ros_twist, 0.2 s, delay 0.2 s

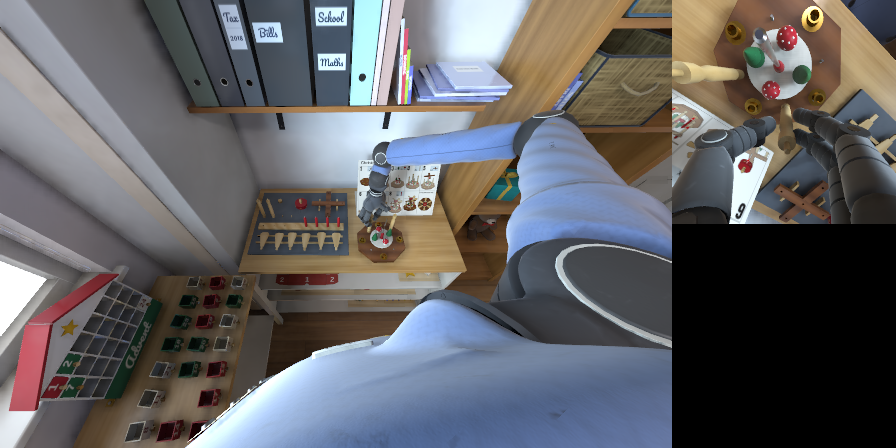R 669 -454 122, -1 -1 -100, -19 98 0, 20, tips 0 -22 177, 15 20 178, -15 21 178. Base. Head -23 53. Camera 125 -38 979, 55 -23 -80, -39 -92 0

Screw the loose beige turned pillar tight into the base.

twist: {linear: {x: 0.001, y: 0.005, z: 0.001}, angular: {x: 0.01, y: 0.01, z: 1.85}}
gripper: {position: 0.020}
thumb: {thumb_x: 0.000, thumb_y: 0.000, thumb_z: 0.000}
index: {index_x: 0.000, index_y: 0.000, index_z: 0.000}
middle: {middle_x: 0.000, middle_y: 0.000, middle_z: 0.000}
cmd_vel: {linear: {x: 0.000, y: 0.000}, angular: {z: 0.00}}
head: {pan: 0.00, tilt: 0.00}
